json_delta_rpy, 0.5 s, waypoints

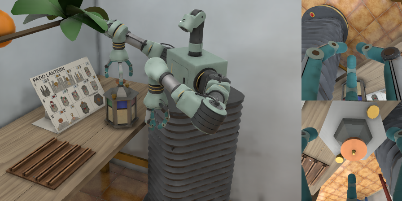R 326 -214 252, 0 0 -100, -73 69 0, 123, tips 0 -69 147, 61 35 147, -61 35 147. L 337 235 209, 0 0 -100, 90 44 0, 19, tips 0 18 146, 15 -9 146, -14 -9 147. Base. Camera 831 1256 854, -38 -82 -43, -91 41 1

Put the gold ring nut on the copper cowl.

{"right": {"position": {"x": 56.9, "y": -137.0, "z": 43.4}, "rotation": {"roll": 0.2, "pitch": 0.1, "yaw": -0.1}, "grip": 0.63, "thumb": {"thumb_x": 0.0, "thumb_y": 11.9, "thumb_z": -0.1}, "index": {"index_x": -18.6, "index_y": -10.9, "index_z": -0.3}, "middle": {"middle_x": 19.5, "middle_y": -11.0, "middle_z": -0.3}}, "left": {"position": {"x": -0.3, "y": -0.8, "z": 0.3}, "grip": 0.14, "thumb": {"thumb_x": 0.0, "thumb_y": 0.0, "thumb_z": -0.2}, "index": {"index_x": 0.4, "index_y": 0.0, "index_z": -0.4}, "middle": {"middle_x": 0.3, "middle_y": 0.2, "middle_z": -0.3}}, "base": {"forward": 0.1, "left": 0.1, "turn_left": 0.0}}
